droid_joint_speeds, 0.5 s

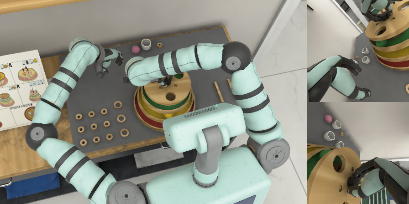R joints 149 26 -116 90 157 -123 148, 483 -58 197, -31 -35 -88, 74 -68 0, 22, tips 13 21 105, 20 56 105, 6 56 106. L joints 100 59 -63 84 129 -78 2, 611 107 184, 0 0 -100, -39 92 0, 44, tips 12 -11 105, 20 -68 106, 5 -67 105. Torso joints 135. Base. Camera -42 256 1226, 40 -20 -89, -36 -93 5

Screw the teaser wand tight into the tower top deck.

[-0.33, 0.50, 0.65, 0.79, -1.12, 0.17, -0.72, 0.52, 0.000, -0.013, 0.000, 0.002, 0.022, 0.000, 0.000, 0.018, 0.000, 0.00, 0.00, 0.00, 0.00, 0.00, 0.00, 0.00, 0.45, 0.000, 0.000, 0.000, 0.000, 0.000, 0.000, 0.000, 0.000, 0.000, 0.000, 0.000, 0.000, 0.000]
